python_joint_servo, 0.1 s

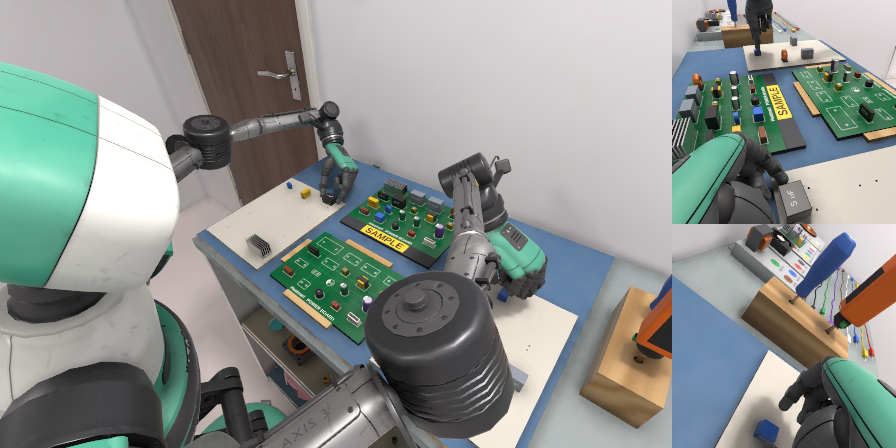R joints 119 3 -112 55 80 -98 119, 668 -81 59, 0 -1 -100, 34 -94 0, 21, tips 15 21 124, 15 71 125, 7 44 74, -10 40 66, -21 39 59. L joints 106 53 -103 46 144 -100 -63, 534 370 37, -53 -22 -82, -39 92 1, 24, tips 15 -19 125, 15 -74 125, 7 -44 74, -10 -40 66, -22 -39 59. Torso joints 126. Base. Camera 271 -308 551, 28 71 -64, 89 -44 -10
right.servo_j([2.076, 0.053, -1.956, 0.964, 1.395, -1.717, 2.071])
right.gripper.move(0.021)
right.move_thumb(0.015, 0.021, 0.124)
right.move_index(0.015, 0.071, 0.125)
right.move_middle(0.007, 0.044, 0.074)
right.move_ring(-0.010, 0.040, 0.066)
right.move_little(-0.021, 0.039, 0.059)
left.servo_j([1.858, 0.928, -1.802, 0.795, 2.517, -1.744, -1.101])
left.gripper.move(0.024)
left.move_thumb(0.015, -0.019, 0.125)
left.move_index(0.015, -0.074, 0.125)
left.move_middle(0.007, -0.044, 0.074)
left.move_ring(-0.010, -0.040, 0.066)
left.move_little(-0.022, -0.039, 0.059)
torso.move(0.126)
base.move(0.000, 0.000, 0.000)

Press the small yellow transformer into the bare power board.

right.move_thumb(0.015, 0.022, 0.124)
right.move_ring(-0.010, 0.040, 0.065)
left.servo_j([1.857, 0.927, -1.802, 0.793, 2.516, -1.745, -1.102])
left.gripper.move(0.021)
left.move_thumb(0.015, -0.023, 0.125)
left.move_index(0.015, -0.071, 0.125)
left.move_ring(-0.010, -0.040, 0.065)
left.move_little(-0.021, -0.039, 0.059)
